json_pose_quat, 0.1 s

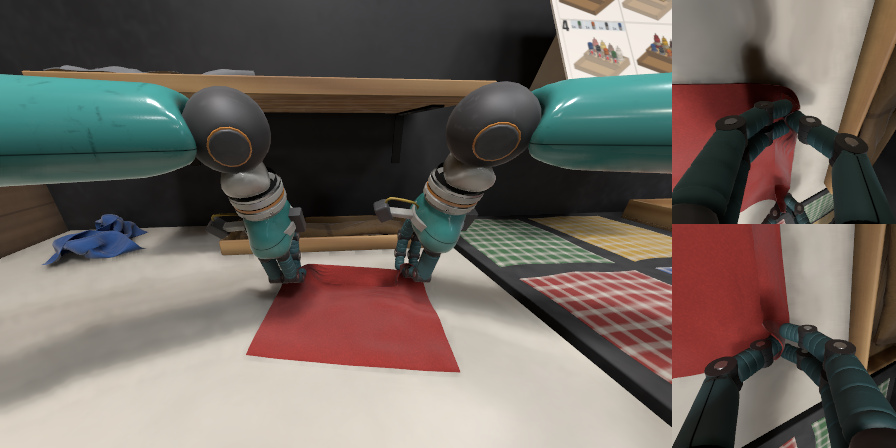R 512 -157 42, 42 5 -91, 91 -11 41, 0, tips 0 -8 145, 12 4 147, -12 2 146. L 521 33 38, 40 -15 -90, 90 -10 41, 0, tips 0 11 145, 12 0 146, -12 -1 146. Base. Head -5 22. Camera 201 -8 250, 92 -8 -38, -9 -100 0
{"right": {"position": [0.512, -0.157, 0.042], "rotation": [0.123, 0.723, 0.656, 0.177], "gripper": 0.000, "thumb": [0.000, -0.008, 0.145], "index": [0.012, 0.004, 0.147], "middle": [-0.012, 0.002, 0.146]}, "left": {"position": [0.521, 0.033, 0.038], "rotation": [0.193, 0.736, 0.641, 0.102], "gripper": 0.000, "thumb": [0.000, 0.011, 0.145], "index": [0.012, 0.000, 0.146], "middle": [-0.012, -0.001, 0.146]}, "base": [0.000, 0.000, 0.000], "head": [-0.088, 0.386]}

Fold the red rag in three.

{"right": {"position": [0.507, -0.157, 0.044], "rotation": [0.126, 0.722, 0.656, 0.180], "thumb": [0.000, 0.018, 0.130], "index": [0.012, -0.017, 0.136], "middle": [-0.012, -0.017, 0.135]}, "left": {"position": [0.516, 0.034, 0.039], "rotation": [0.196, 0.735, 0.640, 0.105], "thumb": [0.000, -0.013, 0.132], "index": [0.012, 0.018, 0.136], "middle": [-0.012, 0.018, 0.136]}}
